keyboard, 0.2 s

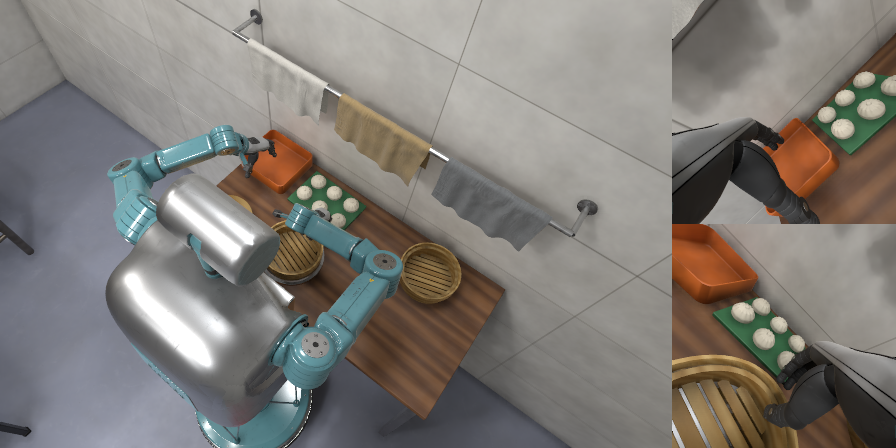R 11 1292 713, -4 99 -9, 61 10 78, 34, tips 15 22 125, 21 71 125, 4 71 125. L -174 1210 913, 0 100 0, -64 0 -77, 96, tips 15 12 123, 21 -105 124, 4 -105 125. Base. Camera 1372, 5 87 50, 100 -6 0

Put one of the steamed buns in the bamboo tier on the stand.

R> d2 r25 s1 i1 q1 z2 L> d14 f5 w1 e4
